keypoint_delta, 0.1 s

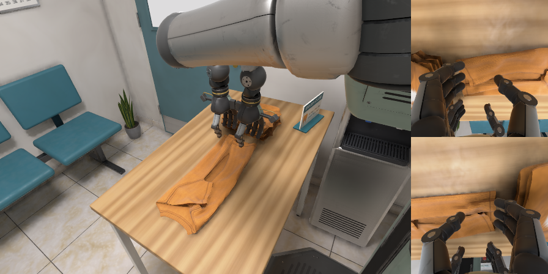R 28 540 747, 5 100 -4, 57 1 82, 54, tips 0 -37 145, 23 35 146, 0 35 146, -23 35 146. L 105 531 670, -4 100 3, -66 0 -75, 54, tips 0 37 145, 23 -35 147, 0 -35 147, -23 -35 147. Base. Camera 618, -5 61 79, 100 8 0

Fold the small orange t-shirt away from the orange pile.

R500511499499499496503499504t500500500i500500500m500500500r500500500 L505512512500499494498499507t500500500i500500500m500500500r500500500 B500500500
